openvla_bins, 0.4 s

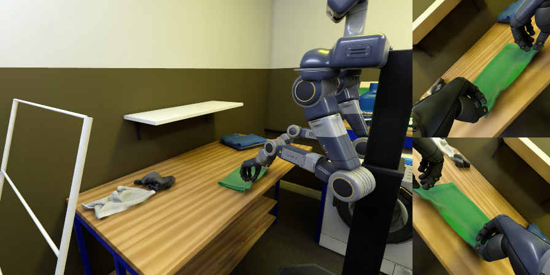R 336 150 1214, -6 95 31, -92 -17 36, 3, tips 15 38 124, 21 56 125, 4 56 125, -12 56 122, -28 58 110. L 218 200 1051, -3 94 34, 61 29 -74, 3, tips 15 -38 125, 21 -56 125, 4 -56 125, -13 -56 122, -28 -58 109. Base. Camera 1354, -3 -96 -28

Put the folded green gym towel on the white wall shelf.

103 124 149 126 129 124 9 128 128 128 128 128 128 128 128 128 128 128 128 128 128 128 101 123 150 125 129 124 8 128 128 128 128 128 128 128 128 128 128 128 128 128 128 128 128 128 128
